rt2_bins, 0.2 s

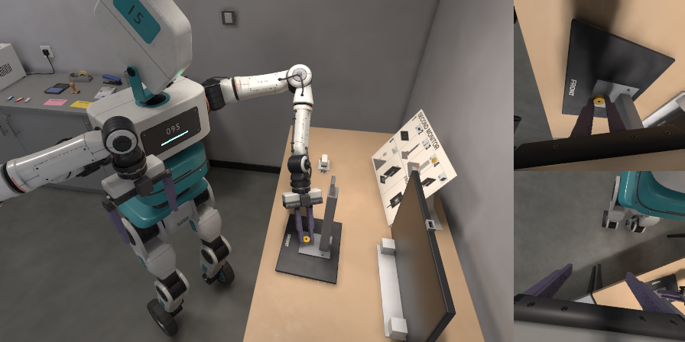R 329 -219 341, 0 0 -100, 0 100 0, 128. L 525 202 44, 44 -32 -84, 58 81 -1, 25. Base. Camera 911 -429 965, -53 55 -65, 73 68 -2

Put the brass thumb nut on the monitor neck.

0 128 128 128 128 128 128 0 129 129 128 127 128 107 255 128 128 128
